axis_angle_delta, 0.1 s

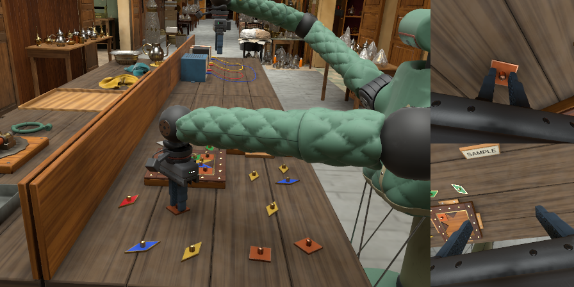R 686 -470 1131, 0 0 -100, 0 -100 0, 110. L 834 291 838, 0 0 -100, 59 -80 0, 22. Base. Camera 812 1147 1318, -7 -93 -35, -100 7 3

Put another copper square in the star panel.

left position: 0.0 0.0 0.0; rotation: -0.98 -0.19 0.05 0.1; gripper: 0.0
base: 0.0 0.0 0.0
